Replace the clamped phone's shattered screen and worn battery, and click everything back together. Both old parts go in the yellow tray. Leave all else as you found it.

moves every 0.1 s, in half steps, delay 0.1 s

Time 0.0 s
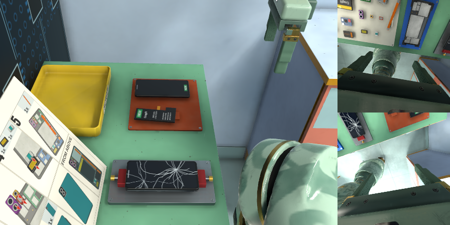C543 R557594396499600501506500600110e626519385 L526612288500600501507499600110e523560216

hold
B499498503
B498494509
B496487518
R502500501 L502500501 B494481528
B492475537
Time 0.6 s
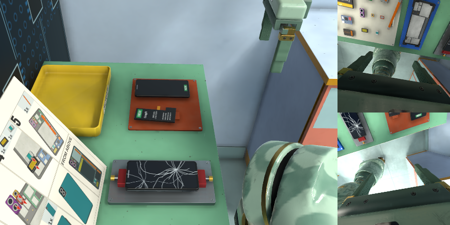C543 R553594397499600501502499600110e624519388 L527612288500600501503499600110e525560215

B491469545
B490464551
B489461557
B488458561
B487455565
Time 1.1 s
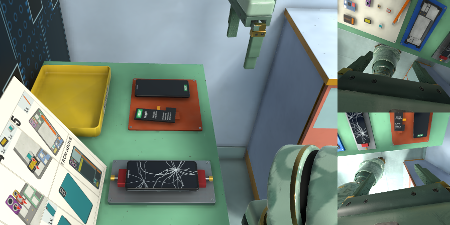C543 R538594399499600500484500599110e610519402 L531612288500600500484499599110e542560215

B487454566
B487454566
B487455565
B488457563
B489459559
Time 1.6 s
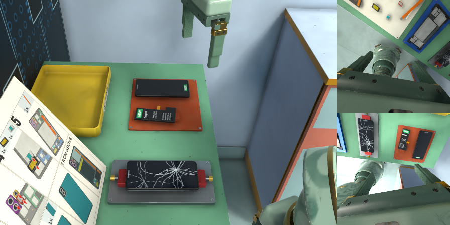C543 R517594398499600500461500592110e586519418 L537612288500600500461499592110e565560221

B489463553
B490468547
B492473540
B494478532
B495484522
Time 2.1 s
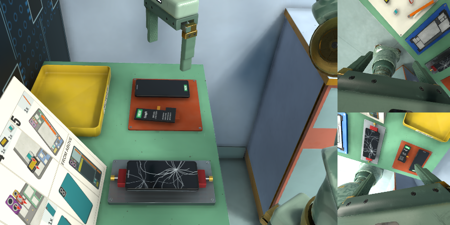C543 R501594394499600500445500583110e565519426 L542612289499600500445499584110e582560228

B497491512
hold
hold
hold
hold
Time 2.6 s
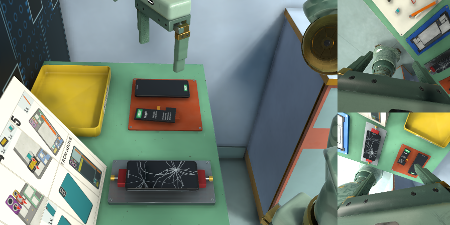C543 R499594393499600500442499582110e560519428 L542612289500600500443499582110e585560231

hold
hold
hold
hold
R503504505498504499500
R507514511497510497500e502518520
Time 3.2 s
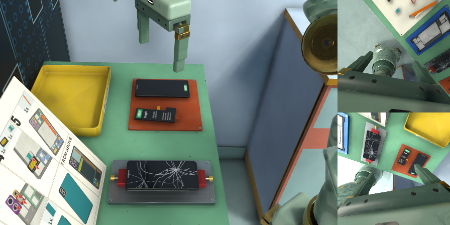C543 R499594393499600500443500582110e560519428 L542612289500600500443499582110e585560231

R510526516494518495500e500538537
R514538520491526492500e498554548
R518552516491530489500e495568556
R520564507490534487500e486584556
R519572493492534485500e476600553
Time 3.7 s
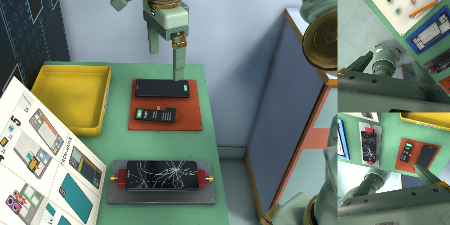C543 R502604397505600492462509592110e560531437 L542612290499600500443499582110e585560231

R518578476495532485500e465608544
R517578459497528485500e454610529
R512572442500522487500e441610513
R507562430505518491500e430598493
R501550422508514496500e423582476
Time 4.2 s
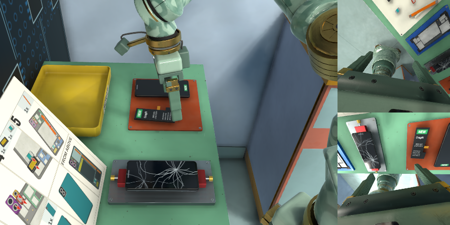C543 R506625387515598486488516598110e549559447 L542612290499600500443499582110e585560231

R496538421512512502500e424570469
R493524425513510509500e426550461
R489512433512508513500
R490504441511506515500
R489498451510504516500e453512460
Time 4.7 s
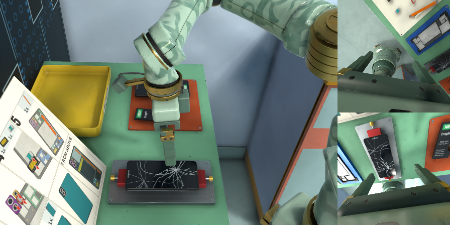C543 R504632367509599495498505600110e529575438 L542612289500600500443500582110e585560231

R490496465507504514500e465502467
R493494478505502510500e476494479
hold
R500498497500500503500
hold
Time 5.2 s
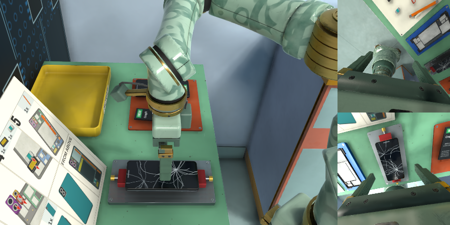C543 R502632360500600501499499600110e521576430 L542612289500600500443500582110e585560231

hold
hold
R498508499498500499475
R498520499
R497536497
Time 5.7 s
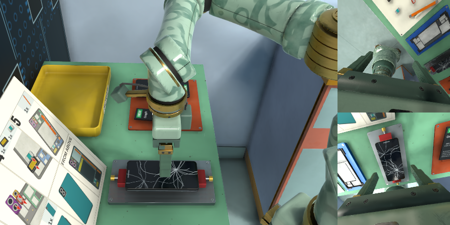C543 R502633360500600500500500600085e521576430 L542612289500600500443499582110e585560231

R495548496
R494552495500502500500
R495548496
R498536499
R500524500
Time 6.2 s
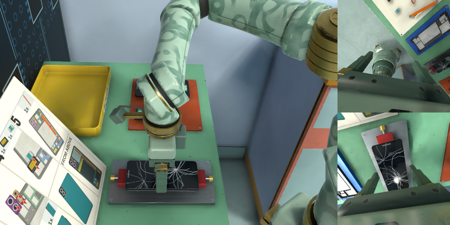C543 R500646359501600500500500600085e519579428 L542612289500600500443499582110e585560231

R500510500
hold
hold
R502498501500500500476
hold
hold
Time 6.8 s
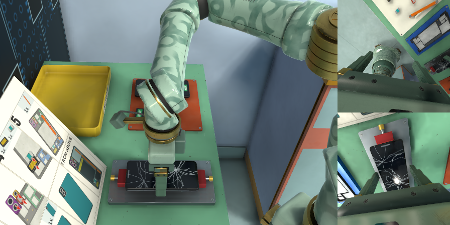C543 R500648359501600500500500600080e519580428 L542612289500600500443499582110e585560231

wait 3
R502490501
R502480501
R502468501
R500460506
R496474517
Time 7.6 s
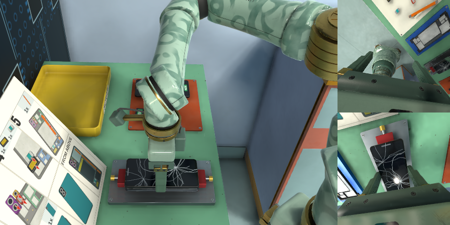C543 R500646359500600500500500600073e519579429 L542612289500600500443500582110e585560231

R493484533
R489490559500502500500
R487492581
R482492595500504500500
R475492597500504500500e564492549
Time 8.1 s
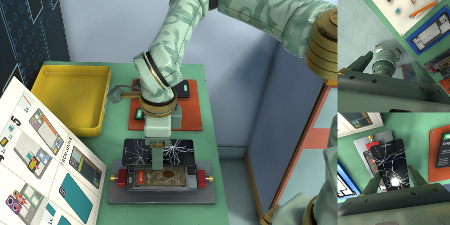C543 R498641369500600500501500600073e528576437 L542612289500600500443499582110e585560231

R461492593500504500500e548498530
R444494584e527504518
R426496571502502501500
R412496557502502501500
R404498542502502501500
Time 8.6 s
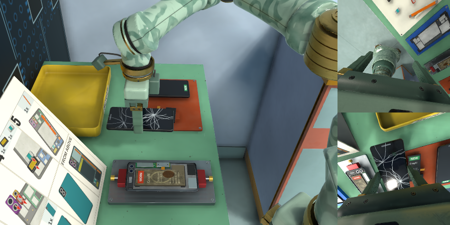C543 R488639393501600499504501600073e538575444 L542612289499600500443499582110e585560231

R399498532502502501500
R399498530
R397496528500502503500
R397496528
R397498528503502503500
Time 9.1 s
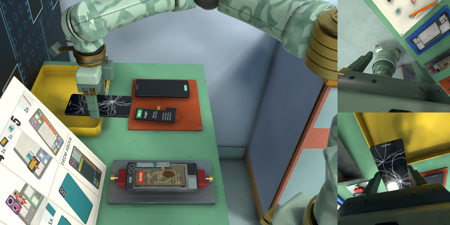C543 R459638405501600499506501600073e525577434 L542612289499600500443499582110e585560231

R408506524503502503500
R425516517
R454534511
R479550503
R494554498
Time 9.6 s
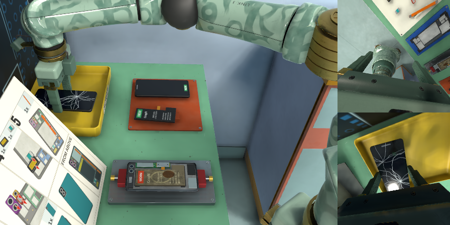C543 R439642411501600499507501600073e510580416 L542612289499600500443499582110e585560231

R500548497
R501536498
R501524498
hold
R500506500500500500511
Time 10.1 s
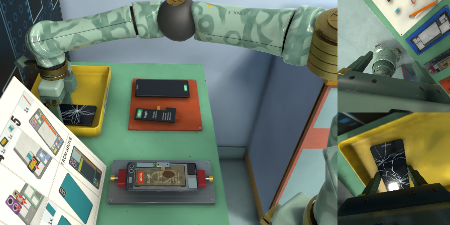C543 R438653411500600500507500600073e509584413 L542612289499600500443499582110e585560231

hold
hold
hold
hold
hold
R500492500
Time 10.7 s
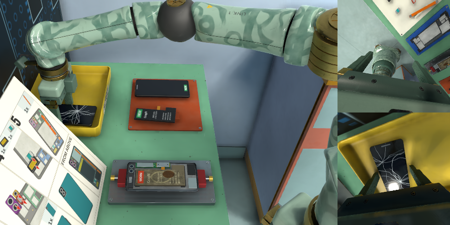C543 R438654411500600500507500600084e509585413 L542612289499600500443499582110e585560231

R500480500
R500454500
R507438498
R528442492
R554458486500498500460
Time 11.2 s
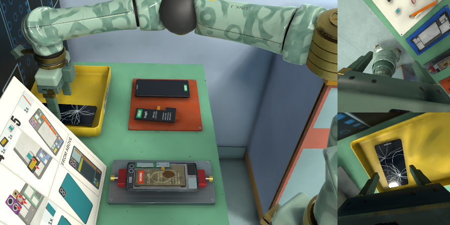C543 R439644411500600500507500600084e510581415 L542612289500600500443499582110e585560231

R580476476500498500460
R598492471498498499460
R608500468498496499473
R608500468498496499500
R607500467497496497500
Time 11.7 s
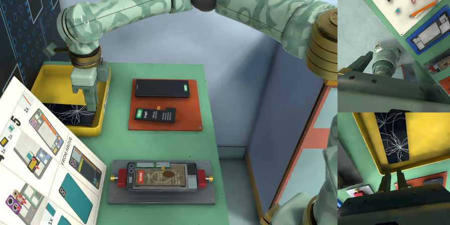C543 R458640405499600500505500600017e525577434 L542612289500600500443499582110e585560231

R607500467498496496500e553496540
R603500462498496496500e545502533
R600502454
R589502439496498499500
R579504425494498498500
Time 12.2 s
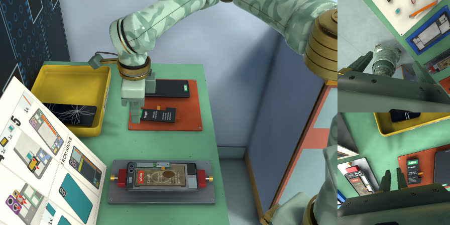C543 R488640393499600500502500600017e538575444 L542612289500600500443500582110e585560231

R556504409493498496500
R542508402491498498500
R528510408491500498500
R522514424493500499500
R513518454
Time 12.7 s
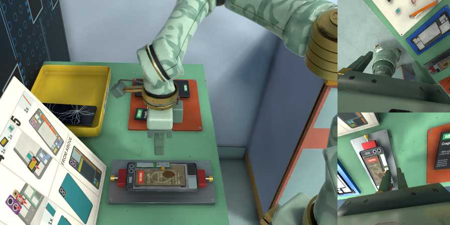C543 R500642370500600493501507600017e532576440 L542612289500600500443500582110e585560231

R507520480
R503514497
hold
R500500500
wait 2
R500504500
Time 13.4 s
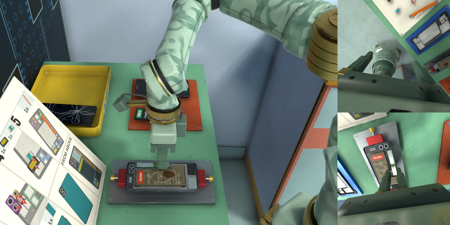C543 R501645366500600492500508600017e527577436 L542612289500600500443499582110e585560231

R500510500
R502514501
R502514501
hold
hold
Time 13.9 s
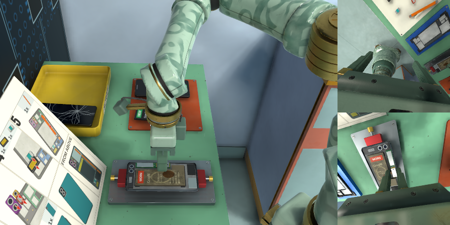C543 R501647366500600492500508600017e527577436 L542612289500600500443499582110e585560231

R500506500500500500493
hold
R500508500500500500495
hold
R501506498501500498496
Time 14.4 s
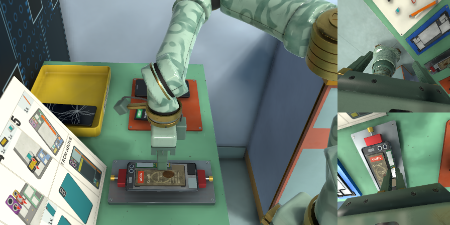C543 R501647366499600492500508600011e527577436 L542612290499600500443499582110e585560231

hold
hold
hold
R501500498
R501492498
R501486498
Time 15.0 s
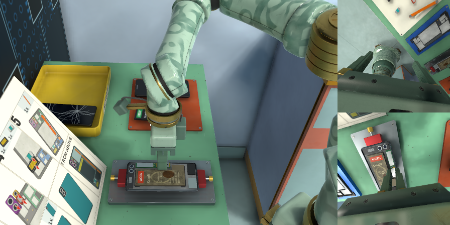C543 R501647366500600492500508600011e527577436 L542612289500600500443500582110e585560231

R501480498
R501478498
R503488497497500500495
hold
hold
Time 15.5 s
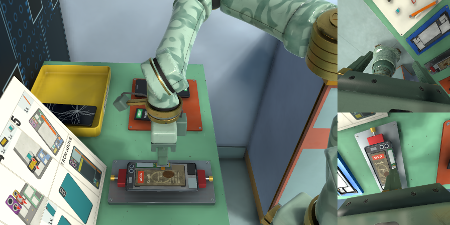C543 R501645366500600492500508600000e528577436 L542612289499600500443499582110e585560231

hold
R503498500500500500518
R503500503502500501500
hold
R502500501
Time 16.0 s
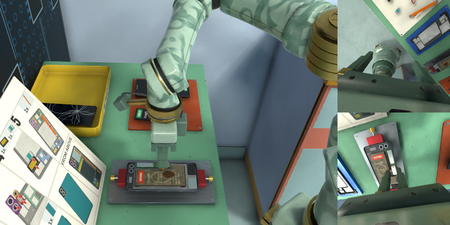C543 R501645366500600492500508600018e528577437 L542612289500600500443499582110e585560231

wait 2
R501506498
R501512498
R501514498501500498500
R500514500
hold
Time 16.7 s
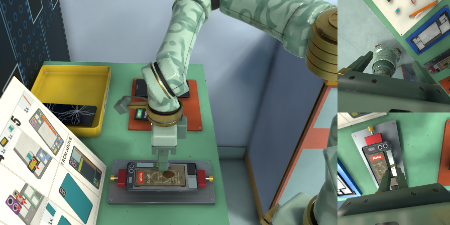C543 R501647366500600492500508600018e527577436 L542612289500600500443499582110e585560231

R500506500500500500493
hold
R500506500500500500495
hold
R500506500
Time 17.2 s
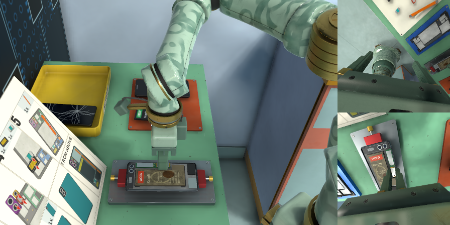C543 R501647366500600492500508600011e527577436 L542612290499600500443499582110e585560231

hold
R500506500498502499496
hold
R500506500500500500500
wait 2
R499506489496500499500
R500504479491500498500
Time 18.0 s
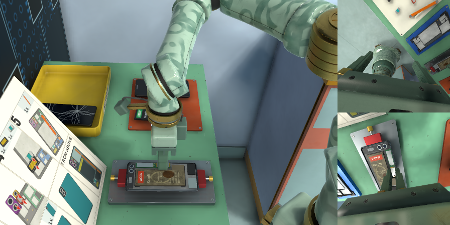C543 R501647366500600492500508600011e527577436 L542612289499600500443499582110e585560231

R500502466487500500500
R499500457486500501500
R501488456486500501500
R501478456
hold
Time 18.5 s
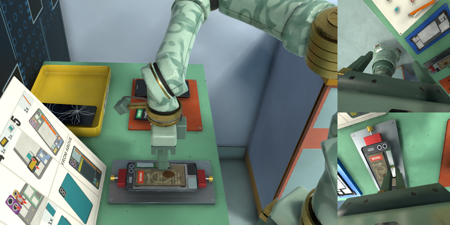C543 R501647366500600491500509600011e527578436 L542612291500600500443500582110e585560231

R501476456
R501494493
hold
R500500503498500499500
hold
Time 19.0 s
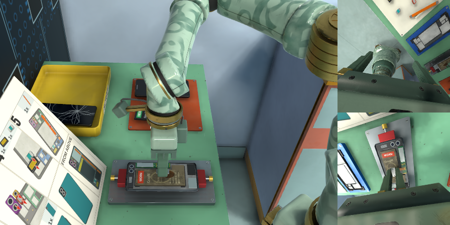C543 R501644359500599484500516599011e526577435 L542612289500600500443500582110e585560230

R502500504
R501500517503500500500
R500498534
R500496552506500500500
R501496569507500501500
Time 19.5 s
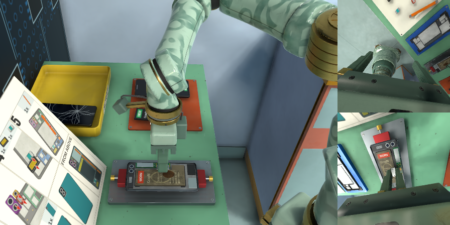C543 R501644363501599485500515599011e528577437 L542612289500600500443499582110e585560231

R502498581510500501500
R502506578510500501500
R501520564508500499500
R501532543
R500540518
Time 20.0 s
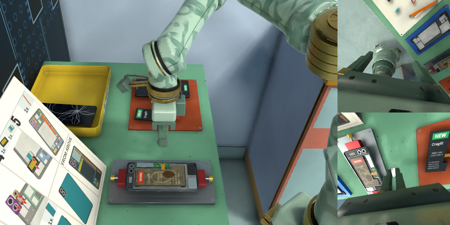C543 R501646382500600493500507600011e540573445 L542612290500600500443499582110e585560231

R502538504
R500528500
R500516500
hold
R503504500500500500511
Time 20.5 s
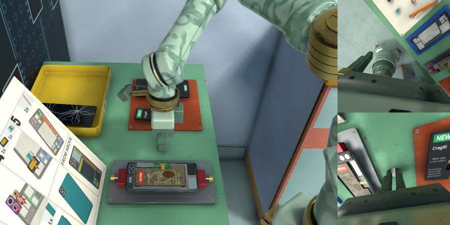C543 R501654385500600494500506600011e539574444 L542612289499600500443499582110e585560231

hold
hold
hold
hold
hold
R500494503e505506504
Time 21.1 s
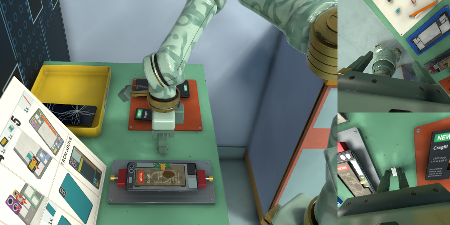C543 R501654384500600494500506600021e539574444 L542612289500600500443499582110e585560231

R502482501501500498538
R503462497500500500500
R505448491
R510456467503500500500
R516474440506500500500
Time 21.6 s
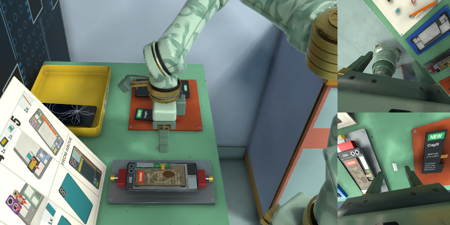C543 R502646383500600494500506600059e541574445 L542612289500600500443499582110e585560231

R521488426506500500500
R522494424506500500500
R522496427506500500500
R519498435504500501500
R513510456503500500500
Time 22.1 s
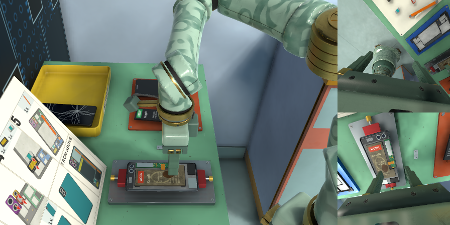C543 R507643364500600499500501600059e526577435 L542612289500600500443500582110e585560231

R508522478
R505524491500500500500
R503518497
R500508500
hold
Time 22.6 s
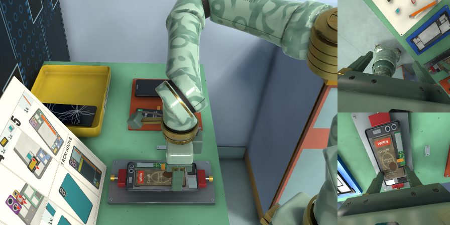C543 R508648359500600500500500600059e520580429 L542612289499600500443499582110e585560231

hold
hold
R500504500500500500482
hold
hold
hold
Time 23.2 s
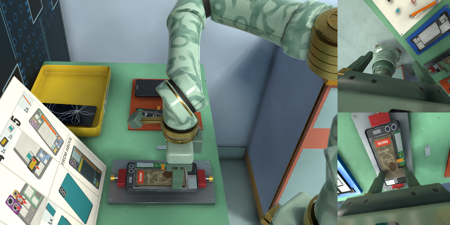C543 R508648359500600500500500600052e521580430 L542612289499600500443499582110e585560231

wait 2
R500494500
R500484500
R500472500
R499468504
R494474519500502500500
R487482537500506500500
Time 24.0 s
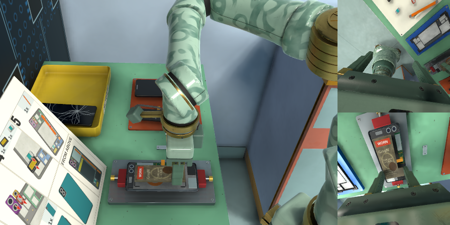C543 R508643359500600500500500600052e521579430 L542612289500600500443499582110e585560231

R475488560500510500500
R467490582500512500500
R461492595502514501500
R456492599502514501500e562490545
R448492598502514501500
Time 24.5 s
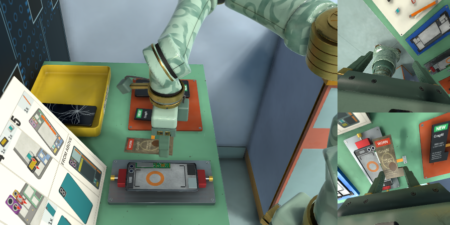C543 R501640377500600500509500600052e533574441 L542612289500600500443499582110e585560231

R441492594500514500500
R433496588502512501500
R426496581502510501500
R418496578502510501500
R414496574502510501500
